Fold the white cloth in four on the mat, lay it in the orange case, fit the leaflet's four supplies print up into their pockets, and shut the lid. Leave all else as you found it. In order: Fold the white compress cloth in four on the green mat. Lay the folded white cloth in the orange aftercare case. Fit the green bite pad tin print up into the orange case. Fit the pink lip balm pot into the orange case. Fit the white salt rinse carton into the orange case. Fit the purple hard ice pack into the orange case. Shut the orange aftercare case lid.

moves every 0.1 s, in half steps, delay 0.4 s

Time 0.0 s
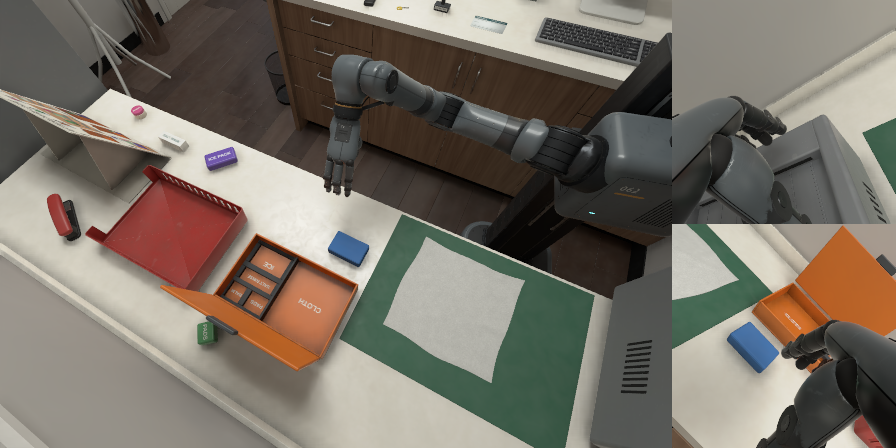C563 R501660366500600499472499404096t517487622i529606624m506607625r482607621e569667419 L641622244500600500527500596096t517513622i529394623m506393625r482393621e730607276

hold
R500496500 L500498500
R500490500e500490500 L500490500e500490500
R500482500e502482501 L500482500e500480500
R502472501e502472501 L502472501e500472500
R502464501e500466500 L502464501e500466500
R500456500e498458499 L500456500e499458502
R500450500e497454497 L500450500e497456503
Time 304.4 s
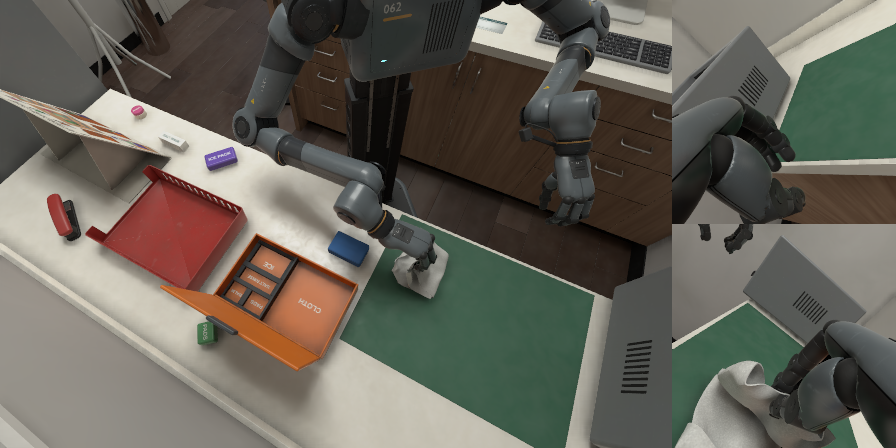C563 R540678314530594484583466457000t516539624i524552625m506551625r487547621e443648394 L617667338502598482488518598027t517475623i525432624m506431625r485431621e652632451

R488534507495500488500
R490532505497500491500
R494528505498500493500
R497518503
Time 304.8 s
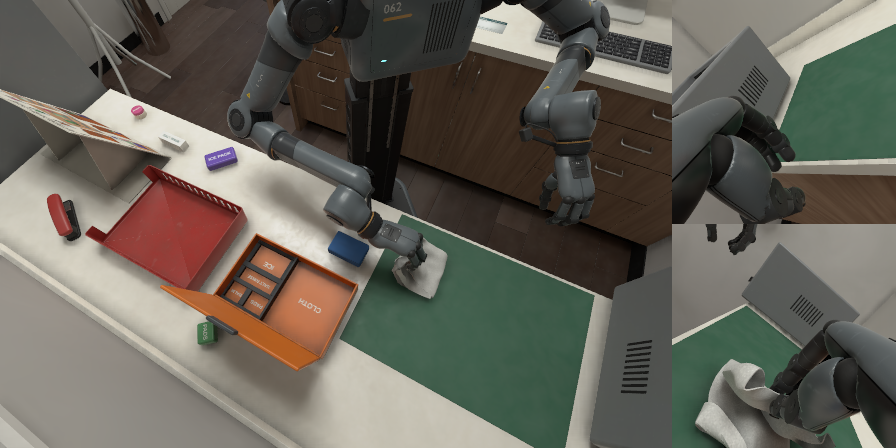C563 R536684317539590479580456459000t516539624i524552625m506551625r487547621e438647402 L617667338502598482488518598027t517475623i525432624m506431625r485431621e652632451

R498506501498500499500
hold
hold
hold
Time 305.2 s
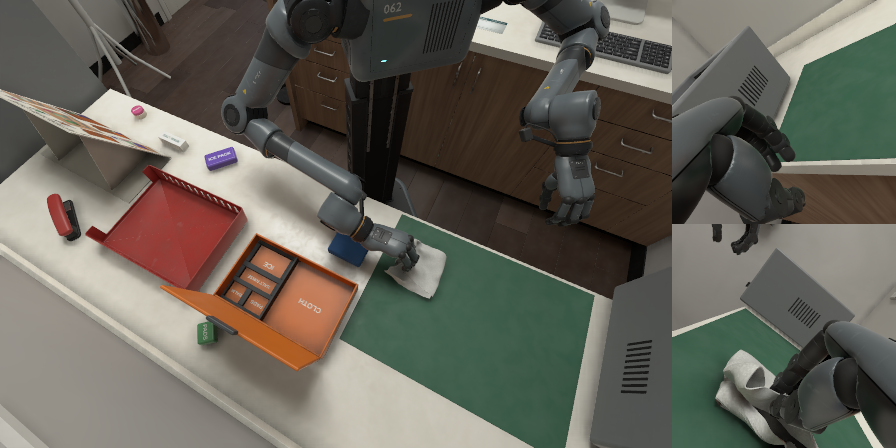C563 R534690318544587477577451460000t516539624i524552625m506551625r487547621e436645402 L617667338502598482488518598027t517475623i525432624m506431625r485431621e652632451

hold
R499500502505500506500t506534483i498478490m500489494r500501500
R499500502509500513500t504522491i499487494m500494496r500503500
R497500503509500519500t501502499i500504500m500505499r499508500
R493500502508500521500t501501500m500502499r499506500
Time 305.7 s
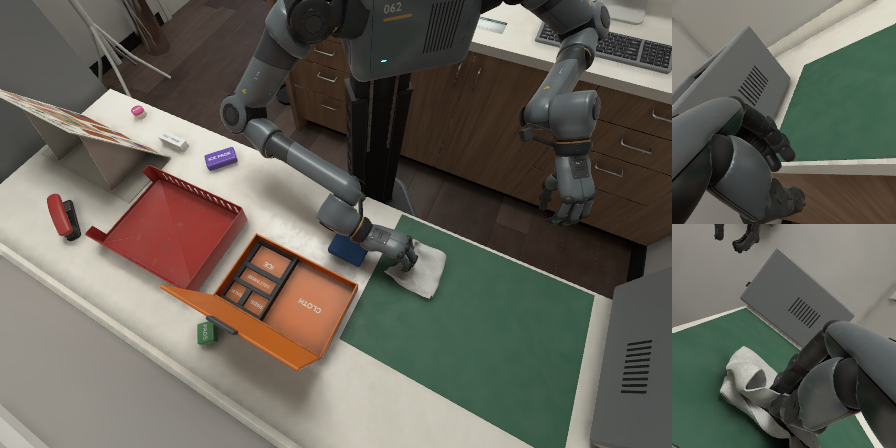C563 R534691318544587476577450460000t516539624i524552625m506551625r487547621e435645402 L617667338502598482488518598027t517475623i525432624m506431625r485431621e652632451

R493502502511500520500t501494500i501507499m500507499r499510500
R493504502511500520500t501486500i501512498m500512499r499511500
R490504505509500519500t501483499i501515498m500515499r499508499
R485504508509500517500t500489500i501510500m500510501r499510500
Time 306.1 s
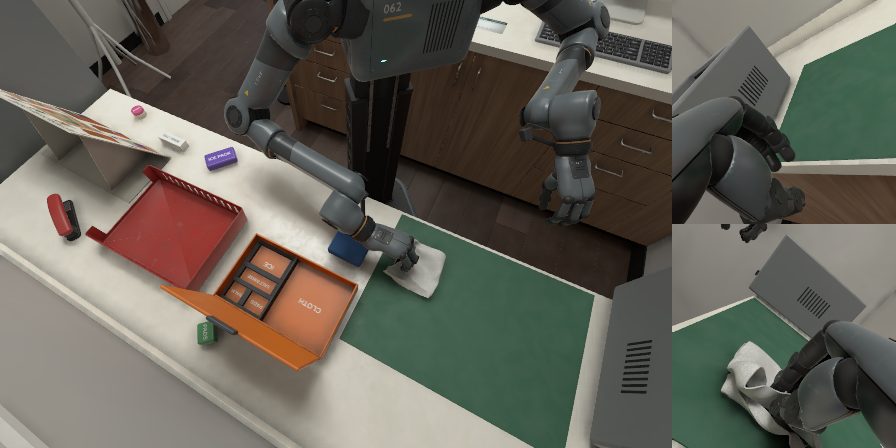C563 R533691319535592481582461458000t516540623i524555626m506555625r487552621e437647403 L617667338502598482488518598027t517475623i525432624m506431625r485431621e652632451

R480500511508500515500t500496500i500503501m500504501
R478494512507500512500
R482478511505500512500
R494460505505500510500t500498500i500502500m500502500r500503500
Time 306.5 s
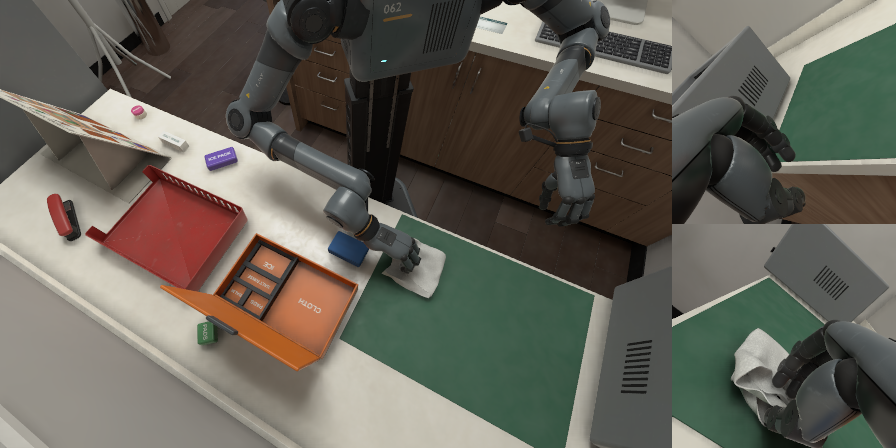C563 R531692320521597489586476455024t517527623i525568624m506567624r486563620e439647400 L617667338502598482488518598027t517475623i525432624m506431625r485431621e652632451

R518448495505500510500t500497500i500503500r500503500
R540446485505500512500i500502500
R555450477505498512500t500494500i501505500m500505500r500505500
R560456472505498510500t500498500i500502500m500502500r500502500
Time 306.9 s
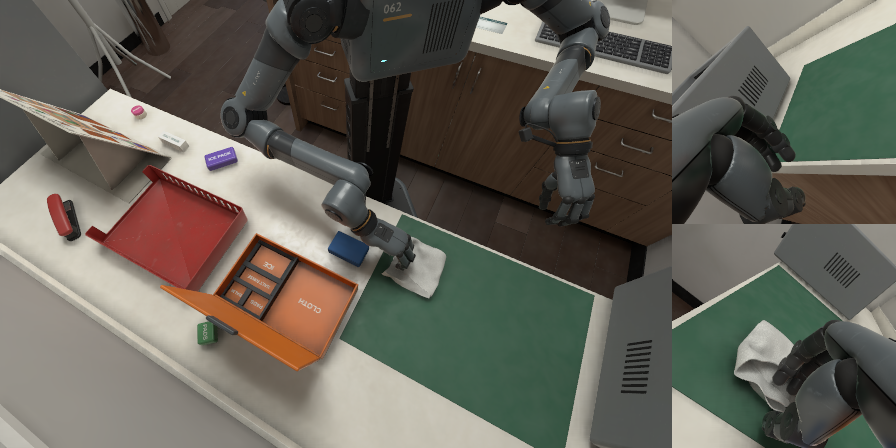C563 R527689323512599493588486454027t517525623i525569625m506569625r485569621e436645399 L617667338502598482488518598027t517475623i525432624m506431625r485431621e652632451

R558462473506500508500t500493500i501507500m500507500r499507500
R548468479504500507500
R528480490
Rr500501500
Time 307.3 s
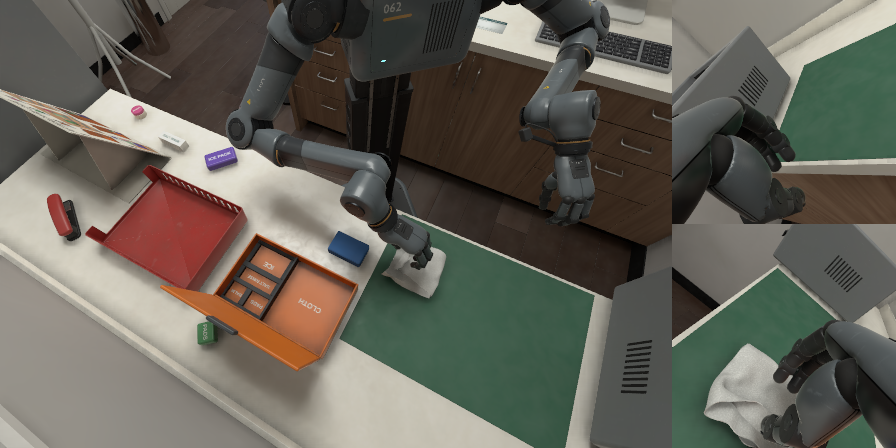C563 R535678319504600497589495454036t517520623i526573625m506573625r485573621e441644388 L617667338502598482488518598027t517475623i525432624m506431625r485431621e652632451

hold
hold
hold
R501500498
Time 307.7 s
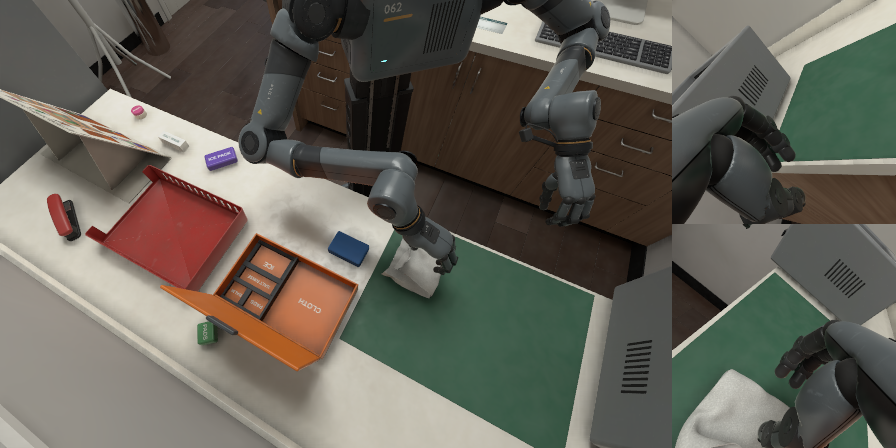C563 R544673315500600500589500454047t517515623i526578625m506578625r485579621e451643376 L617667338502598482488518598027t517475623i525432624m506431625r485431621e652632451

R506510495t500497500i500503500m500503500r500504500
R513528491501500502500
R519544487503500505500i500503500m500503500
R522552483
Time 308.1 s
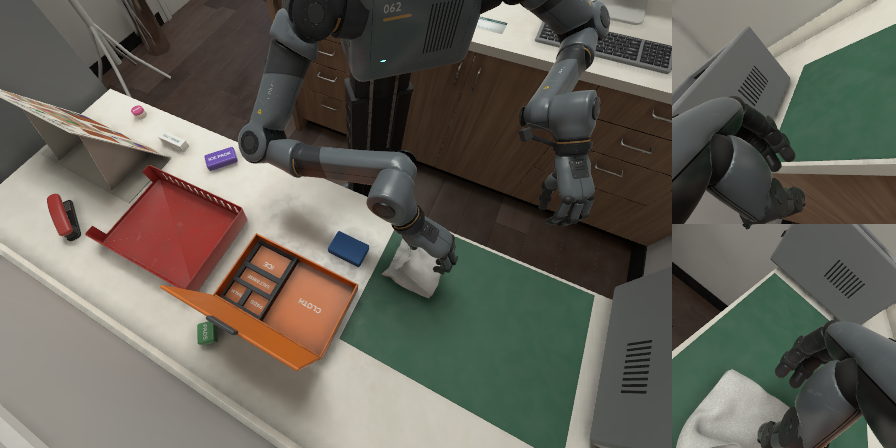C563 R543673315500600499589500454047t517515623i526578625m506579625r485578621e451644376 L617667338502598482488518598027t517475623i525432624m506431625r485431621e652632451

R523556484501500502500t500499500
R521556485501500504500
R519548487501500504500
R510540493
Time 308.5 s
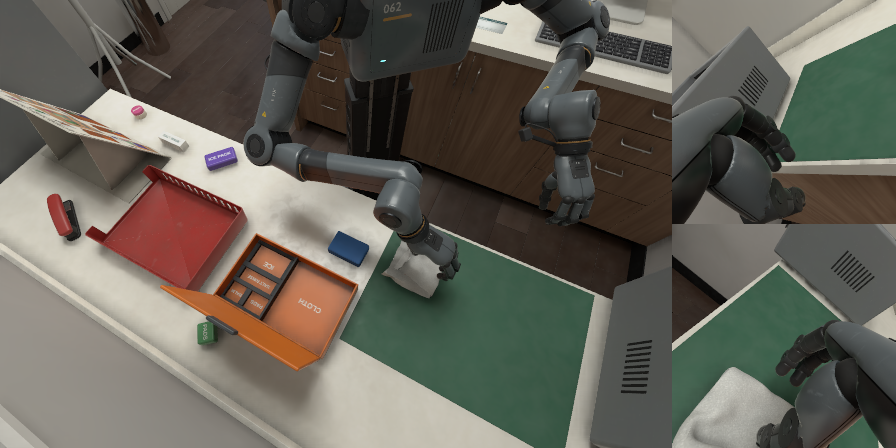C563 R546680313498600501589502454053t517512623i527581625m506582625r484582621e454644375 L617667338502598482488518598027t517475623i525432624m506431625r485431621e652632451

R503532497
R500526500
R500516500
hold
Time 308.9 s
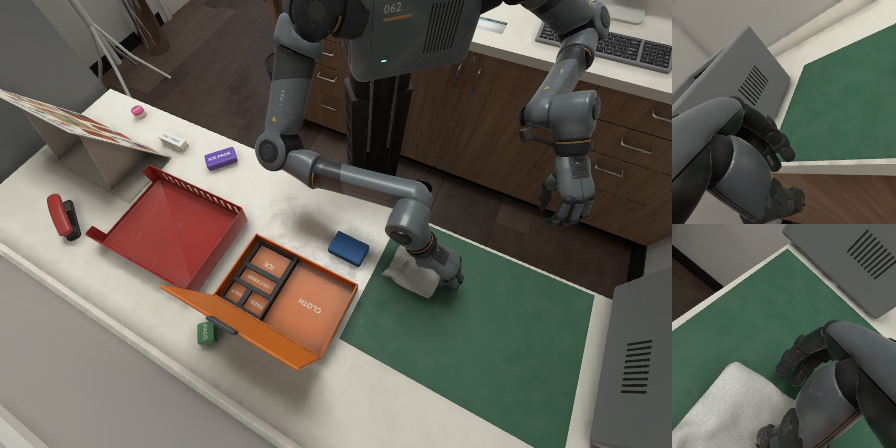C563 R550692310495600502589506454054t517512623i527582625m506582625r484582621e461647373 L617667338502598482488518598027t517475623i525432624m506431625r485431621e652632451

R498510501
Ri500501500m500501500
Rt500501500
Rt500503500i500499500m500499500r500495500
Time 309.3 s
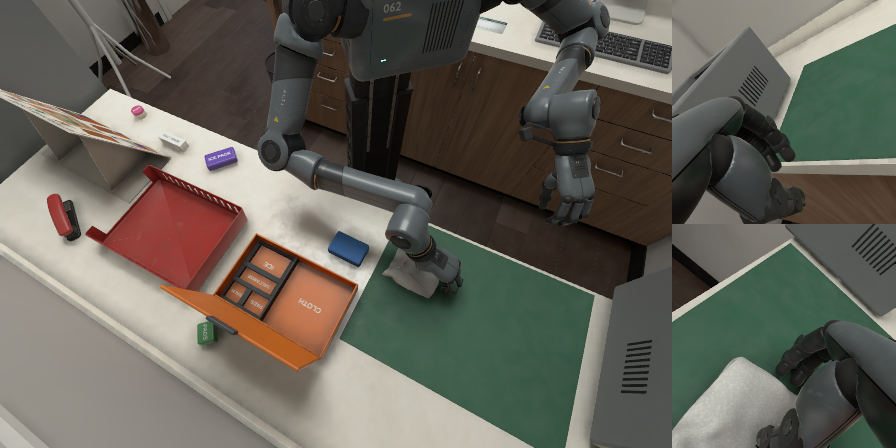C563 R551694310496600501589505454054t517511623i527581625m506581625r484582621e461647374 L617667338502598482488518598027t517475623i525432624m506431625r485431621e652632451

R495508503t500509500i500496500m500498500r501493500
R493508504t501518498i499490499m500495499
R491508503t502530494i499483497m500491498
R491508503t503529493i499482497m500490498r500497500
R493506504t502524493i499484497m500490499r501494500
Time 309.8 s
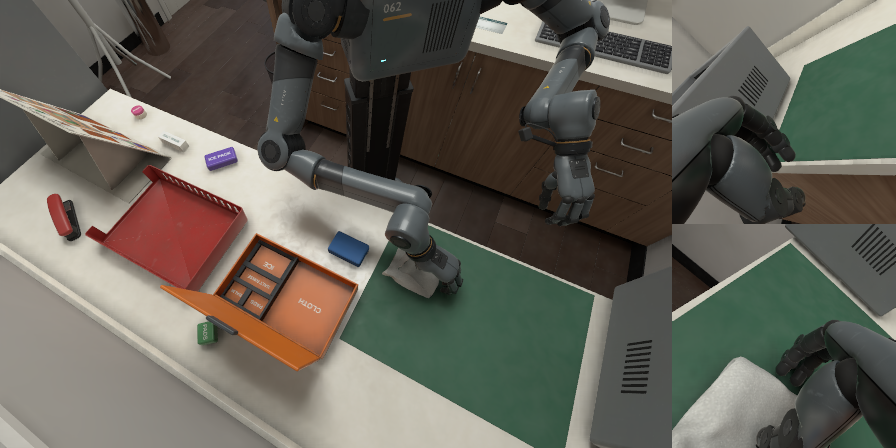C563 R551695310496600501589505454054t517511623i527581625m506581624r484582621e461647374 L617667338502598482488518598027t517475623i525432624m506431625r485431621e652632451

R495504503t501513496i499490498m500491499r501492500
R493502502t500502501i500494500m500493500r501491500
R491502503t500498502r501493500
R490502505t500495503i500497501m500497501r501494500
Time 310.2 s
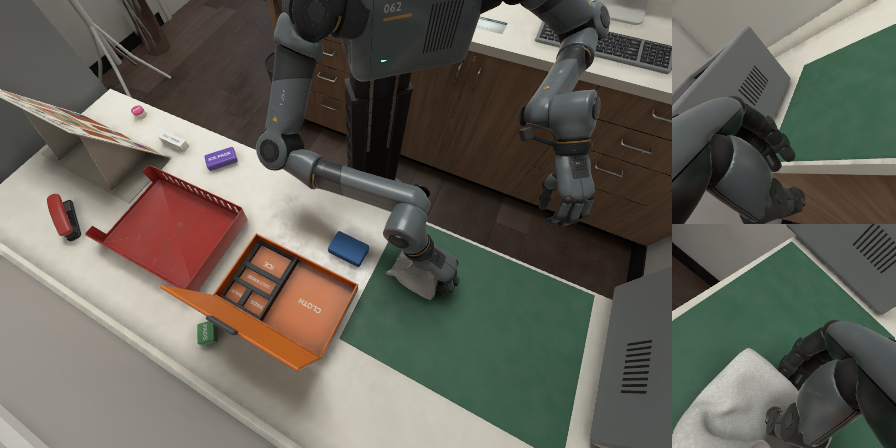C563 R549695310495600502589505454019t518535620i525567622m506573623r485575621e460647375 L617667338502598482488518598027t517475623i525432624m506431625r485431621e652632451

R491504503t500498502i500496500m500497501r500495500
R491504503t499496502i500498500m500498501r500496500
R491504503t500504499i499494498m500496499r500496500
R489504503t500503499
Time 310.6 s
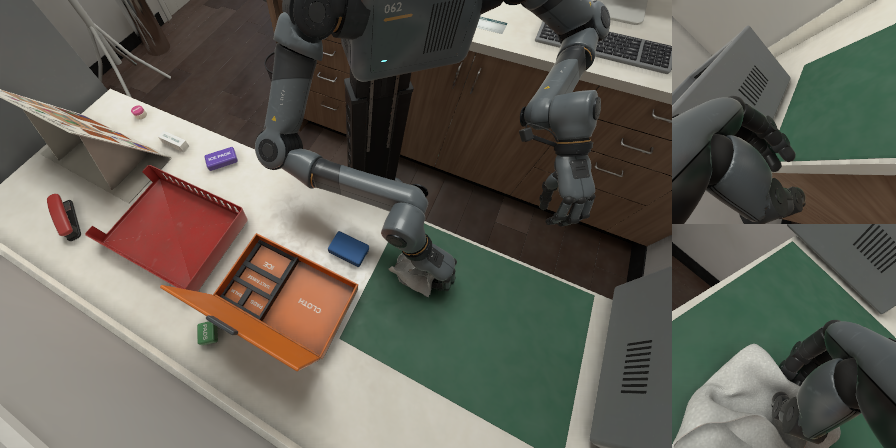C563 R549695311495600502589505454004t518543618i525562623m506565623r486566621e459647375 L617667338502598482488518598027t517475623i525432624m506431625r485431621e652632451

R489504503t501511496i499490497m500495498r500497500
R491504503t501514494i499488496m500494498
R491504503t502521490i499484494m500492497
R490504505t503522489i499482493m500492497
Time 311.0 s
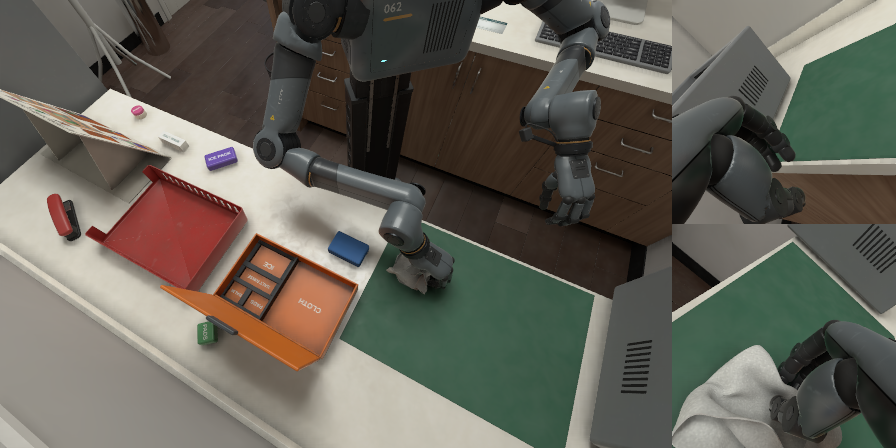C563 R548695311496600501589505454004t518541620i525561623m506562624r486561621e458647376 L617667338502598482488518598027t517475623i525432624m506431625r485431621e652632451

R490504505t503523489m500491497r500498499
R491506503i498481493
R491506503t503523488i498480492m500490496r500497500
Rt503523488i498479492m500489496
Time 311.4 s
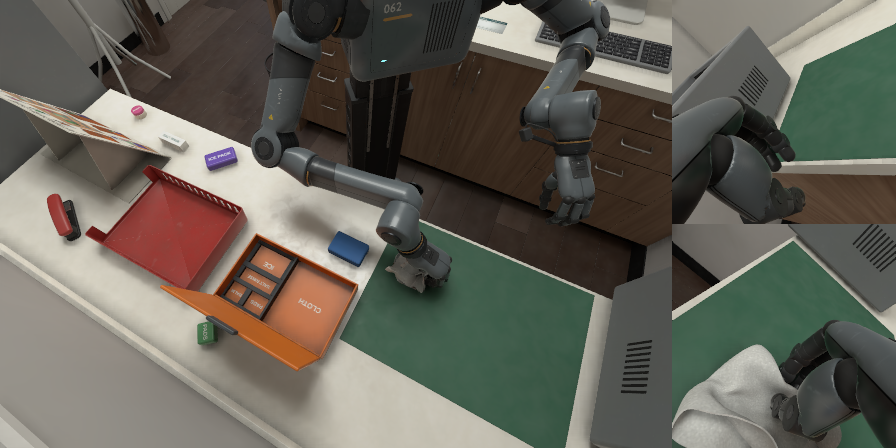C563 R546695312496600501589505454001t518543620i525560624m506560623r486558621e457647377 L617667338502598482488518598027t517475623i525432624m506431625r485431621e652632451

Rt503524487
hold
Ri498478491r500498500
Rt503525487m500489496
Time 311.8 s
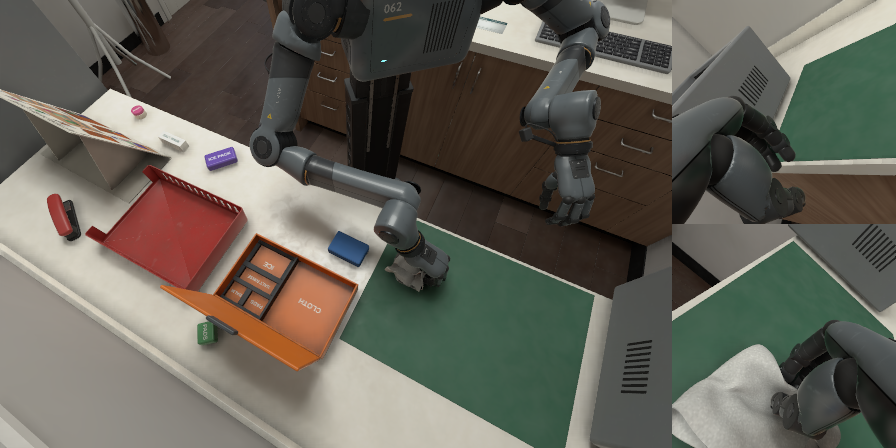C563 R545695313496600501589504454000t518544620i525561624m506560624r487557621e456647377 L617667338502598482488518598027t517475623i525432624m506431625r485431621e652632451

hold
R495506503
R493494504i498478491m500489495
R488480505t503526486r500498499
R488466505i498477491m500489495
R490460505
R492460506m500489495
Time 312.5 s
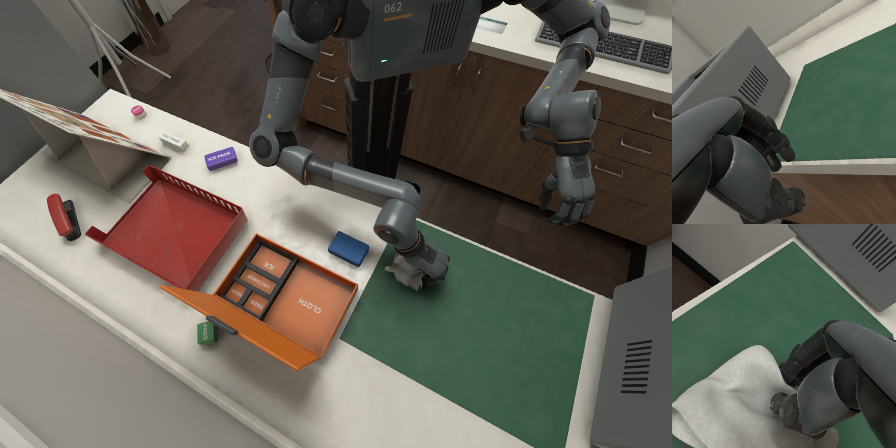C563 R545695313496600501589504454000t518543620i525561625m506559625r487554622e456647378 L617667338502598482488518598027t517475623i525432624m506431625r485431621e652632451

R493460504t503528485i498477490m500488495r500499500
R493462502
R493466502
R495480503r500499500
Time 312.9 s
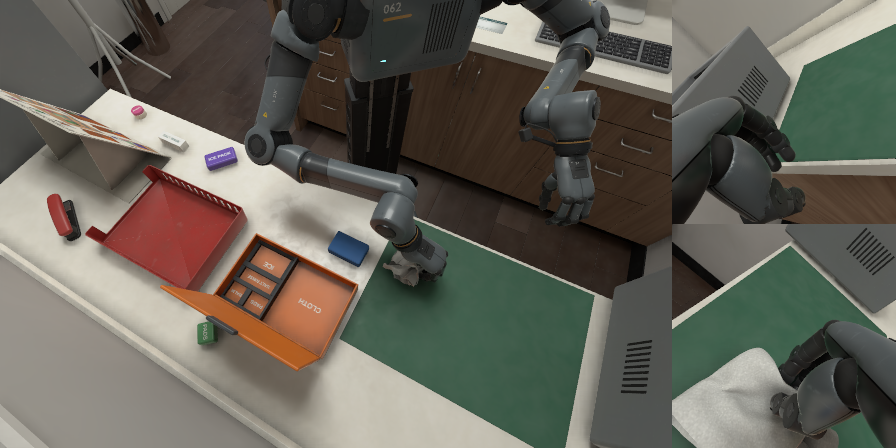C563 R543689314495600502589505454000t518543621i525560625m506558624r487553621e453646377 L617667338502598482488518598027t517475623i525432624m506431625r485431621e652632451

R498492501
hold
hold
R488480499500504500500
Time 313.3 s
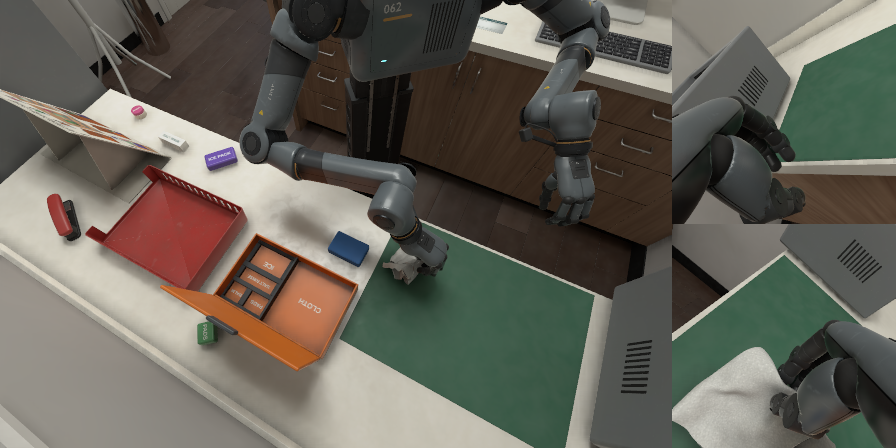C563 R541681314495600502589505454000t518542621i525560625m506558625r487552621e451644376 L617667338502598482488518598027t517475623i525432624m506431625r485431621e652632451

R476458495500508500500
R466442494500512500500
R458434494500516500500
R450434492500526500500
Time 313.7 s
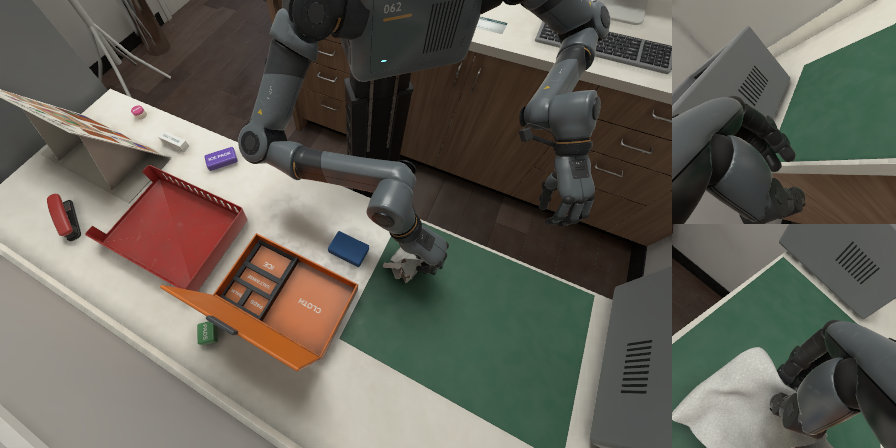C563 R541680315495600502589505454000t518542621i525560625m506558625r487552621e451643376 L617667338502598482488518598027t517475623i525432624m506431625r485431621e652632451

R443440489501536498500
R439456488501544498500
R438476490500550500500
R440490491500552500500
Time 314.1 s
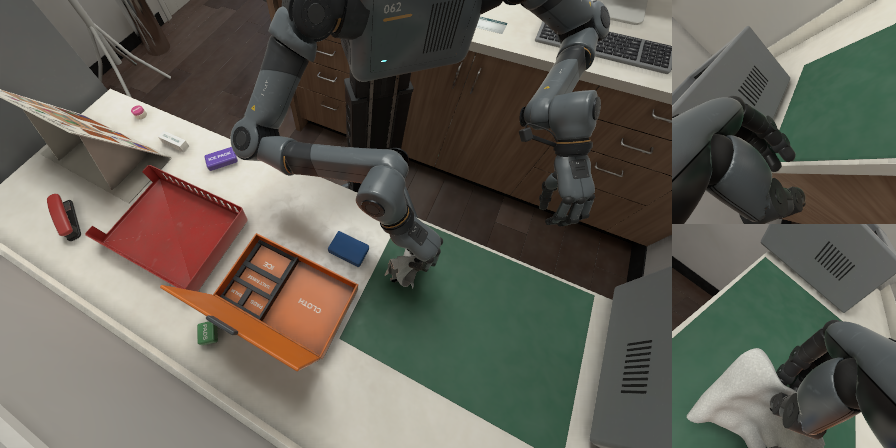C563 R534668313496600502584505446000t518542621i525560625m506558625r487552621e446640376 L617667338502598482488518598027t517475623i525432624m506431625r485431621e652632451

R443496489500554500500
R443500489498554499500i498477490
R445502490498552501500
R441504489499554502500
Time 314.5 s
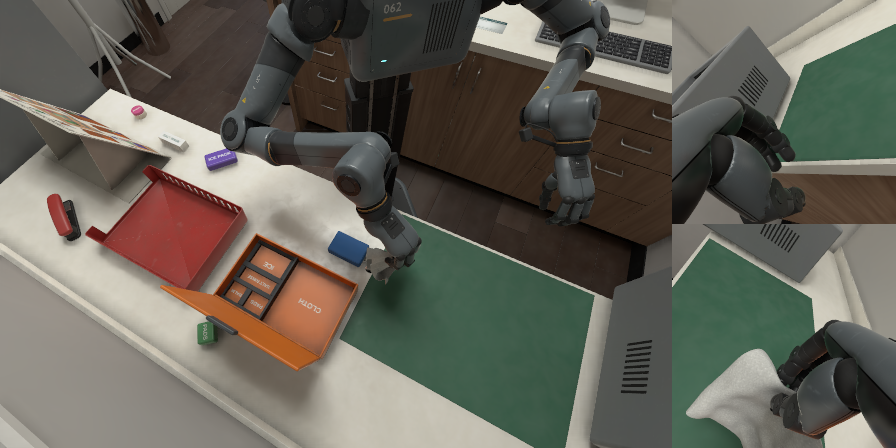C563 R522658311498600502563503423000t518542621i525560625m506558625r487552621e441639381 L617667338502598482488518598027t517475623i525432624m506431625r485431621e652632451

R441504489500554500500
R439506488500554500500t505529485
R436506490498554501500i498477490
R434506489498552501500r500499500
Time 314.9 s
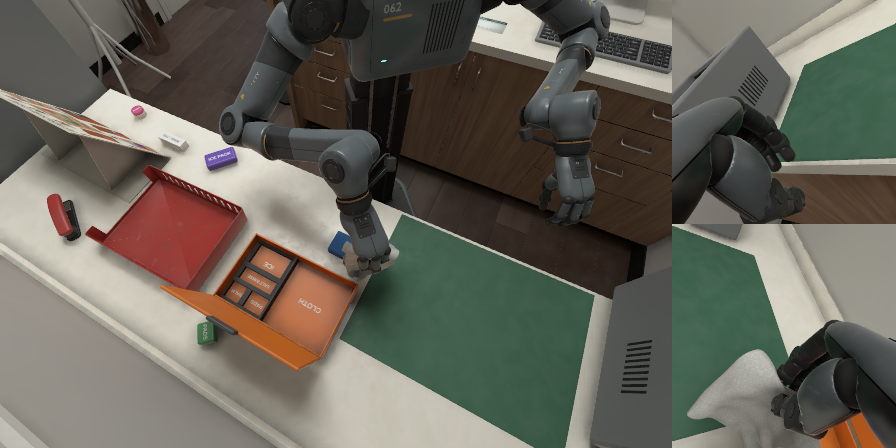C563 R508658309499600502523502403000t516542621i525559625m506558625r487552621e438642388 L617667338502598482488518598027t517475623i525432624m506431625r485431621e652632451

R434508489499552502500m500487494
R443508489499546502500
R453506490499538502500
R473504494500522500500t506530484r500498499
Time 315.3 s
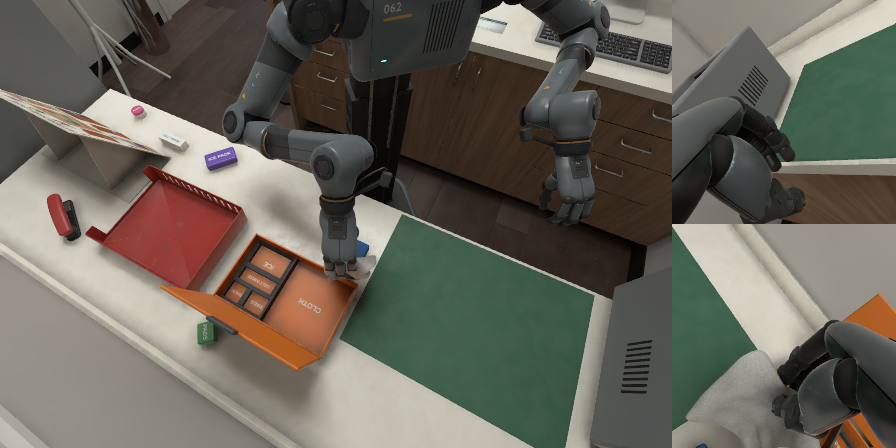C563 R496659307500600501488501401000t516542621i525559625m506559625r487552621e439644391 L617667338502598482488518598027t517475623i525432624m506431625r485431621e652632451

hold
hold
hold
R500500500499500502500
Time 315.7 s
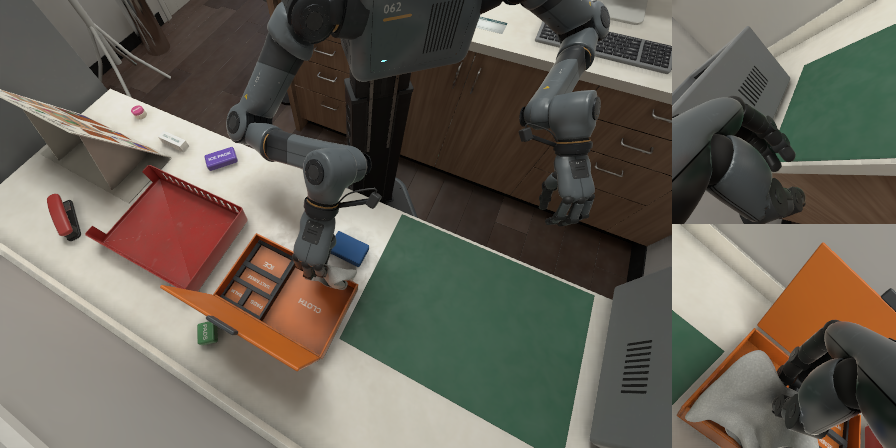C563 R483660305500600500455500411000t515542621i525558625m506559626r487552622e440646393 L617667338502598482488518598027t517475623i525432624m506431625r485431621e652632451

R500500500
hold
hold
hold
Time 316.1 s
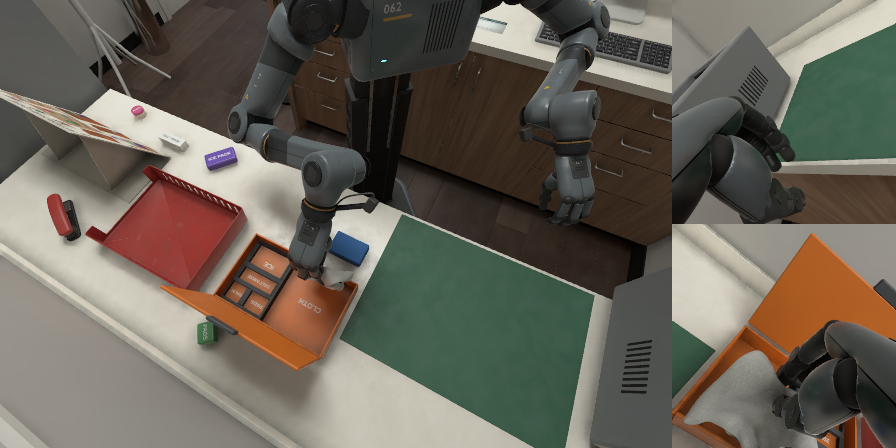C563 R482660305500600500452500412000t515542621i525559625m506559626r487552621e441646393 L617667338502598482488518598027t517475623i525432624m506431625r485431621e652632451

hold
hold
hold
hold
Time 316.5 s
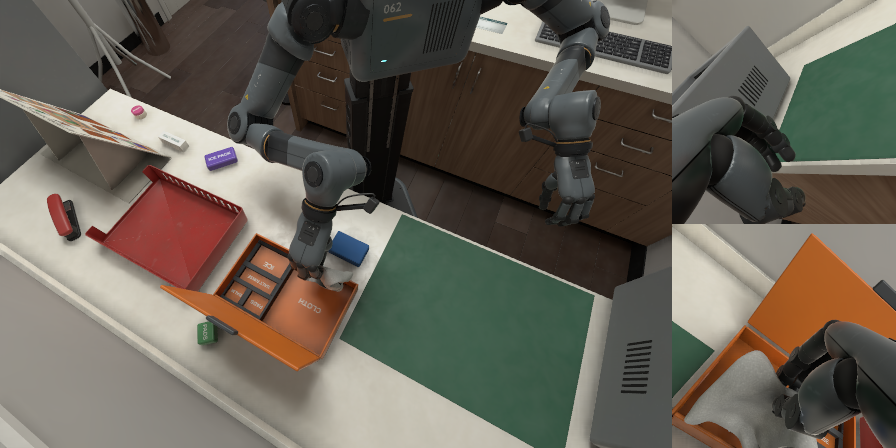C563 R482660305500600499452499412000t515542621i525559625m506559626r487552621e441646393 L617667338502598482488518598027t517475623i525432624m506431625r485431621e652632451

R487502486
R475508472498500501500
R474524467495500503500
R479540473495502503500
R486550483493502502500
R493554490493500502500
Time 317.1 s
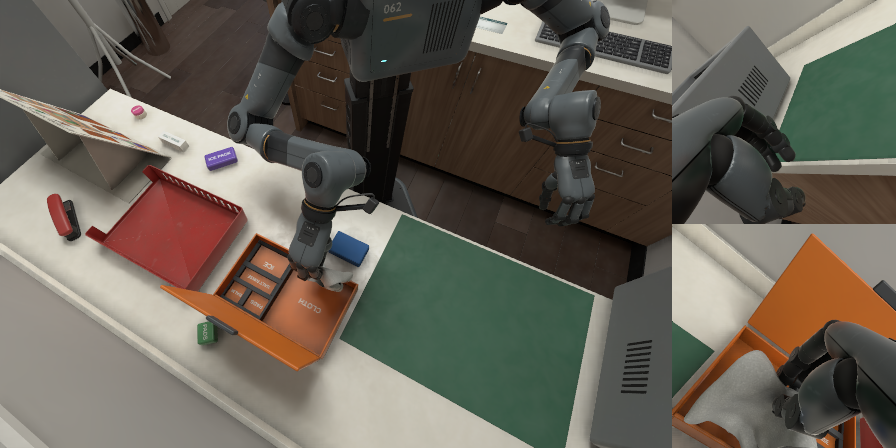C563 R481660304500600499452499412000t515542621i525559625m506559626r487552621e440646392 L617667338502598482488518598027t517475623i525432624m506431625r485431621e652632451

R493552488493500504500e497502512
R491548481
R486544475495500503500
R488542471
